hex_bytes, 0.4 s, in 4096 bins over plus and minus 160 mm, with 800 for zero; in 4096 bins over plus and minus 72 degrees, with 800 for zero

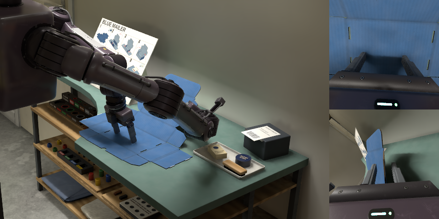R 118 791 1821, -20 16 97, 76 65 5, 36. L -121 885 1793, 20 96 18, 66 0 -75, 90. Base. Camera 901, 1 40 92, 100 -3 0

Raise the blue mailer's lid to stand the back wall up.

7C262672A7F078A690E128007FF8008008008002EA800800800
